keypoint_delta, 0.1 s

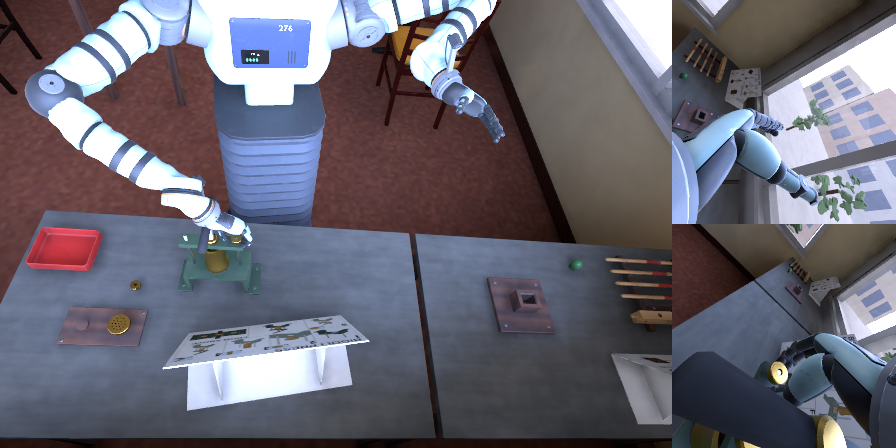R -139 860 495, -2 100 0, 99 2 -16, 32, tips 12 17 105, 20 61 105, 6 61 105. L 340 477 567, -11 -17 -98, -92 -35 17, 81, tips 13 10 103, 18 -89 104, 3 -89 105. Base. Camera 1094, 11 83 54, 99 -13 0

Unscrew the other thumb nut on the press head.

R501499503513501515494500488t500500500m499500500 L501500500500501500500501500 B500500500
